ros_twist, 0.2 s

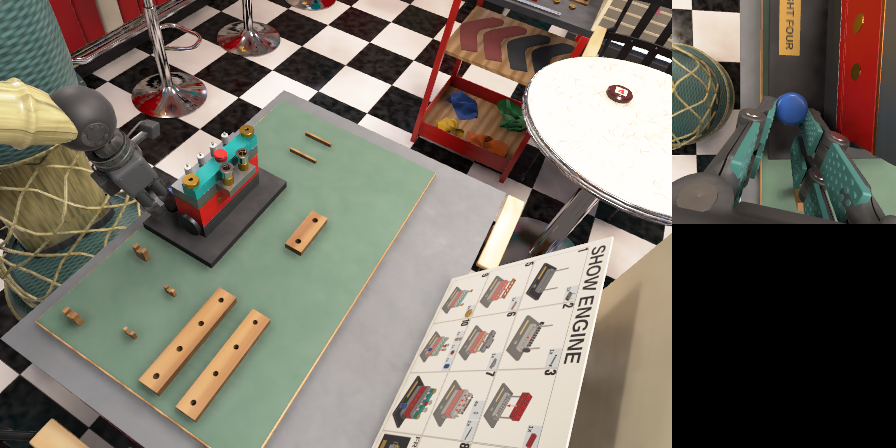R 534 89 68, 0 27 -96, 100 -2 0, 26. Base. Camera 1085 -102 724, -36 48 -80, 71 70 10

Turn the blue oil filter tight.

twist: {linear: {x: 0.001, y: 0.004, z: 0.001}, angular: {x: -0.02, y: 0.00, z: 0.01}}
gripper: {position: 0.000}
cmd_vel: {linear: {x: 0.000, y: 0.000}, angular: {z: 0.00}}
